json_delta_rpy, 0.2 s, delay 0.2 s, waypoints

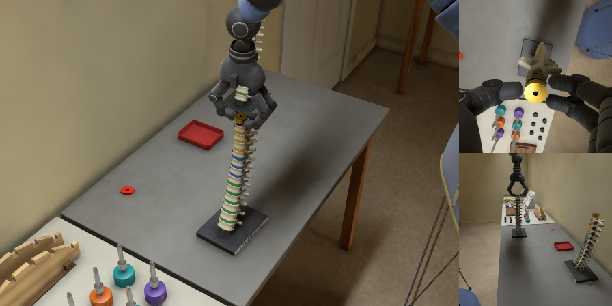R 692 -76 350, 0 0 -100, -94 34 -1, 31, tips 0 -28 159, 15 26 160, -15 26 160. Base. Camera 597 1093 1183, 8 -78 -62, -99 -11 0

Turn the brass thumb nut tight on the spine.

{"arm": {"position": {"x": -0.2, "y": -0.4, "z": 0.6}, "rotation": {"roll": -0.2, "pitch": 0.2, "yaw": 45.3}, "thumb": {"thumb_x": 0.0, "thumb_y": -0.4, "thumb_z": 0.1}, "index": {"index_x": 0.0, "index_y": -0.2, "index_z": -0.1}, "middle": {"middle_x": 0.0, "middle_y": 0.2, "middle_z": 0.1}}, "base": {"forward": 0.1, "left": 0.0, "turn_left": 0.0}}
